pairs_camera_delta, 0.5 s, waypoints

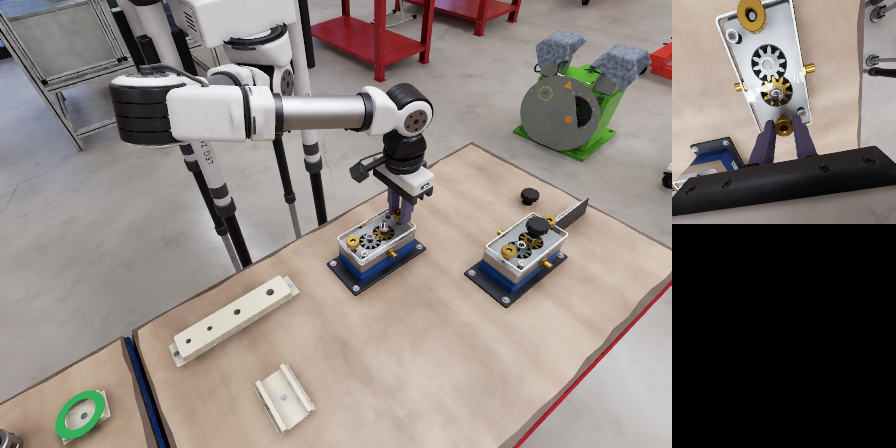R 126 -22 733, 8 69 72, -57 -56 60, 24. Base. Camera 615, -7 -69 -72

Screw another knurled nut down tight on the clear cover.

position x=+0 y=+1 z=-1 rotation rx=+0.4 ry=+2.4 rz=+3.3 grip=+15 | base forward=-1 left=+0 turn_left=+0.0
